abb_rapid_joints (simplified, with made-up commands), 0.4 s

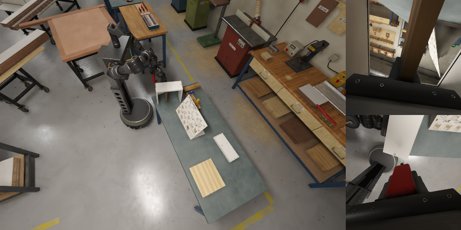R joints 132 22 -111 123 -68 31 -38, 423 -161 466, -1 -4 -100, 72 -69 2, 42. L joints 36 13 -76 64 -3 31 36, 528 -97 137, 25 -97 0, 97 25 0, 16. Torso joints 871. Base. Camera 671 -1170 1575, -2 48 -88, 99 10 4
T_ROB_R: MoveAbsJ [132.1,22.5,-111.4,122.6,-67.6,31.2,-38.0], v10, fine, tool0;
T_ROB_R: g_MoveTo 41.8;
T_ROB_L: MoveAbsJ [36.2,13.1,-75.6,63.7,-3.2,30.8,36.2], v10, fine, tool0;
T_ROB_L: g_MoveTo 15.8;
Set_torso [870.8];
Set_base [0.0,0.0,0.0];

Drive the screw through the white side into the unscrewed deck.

T_ROB_R: MoveAbsJ [139.4,31.4,-125.0,118.9,-72.6,33.3,-57.6], v300, fine, tool0;
T_ROB_R: g_MoveTo 32.3;
T_ROB_L: MoveAbsJ [36.2,13.3,-75.7,64.3,-3.0,30.8,35.8], v20, fine, tool0;
T_ROB_L: g_MoveTo 0.1;
Set_torso [871.6];
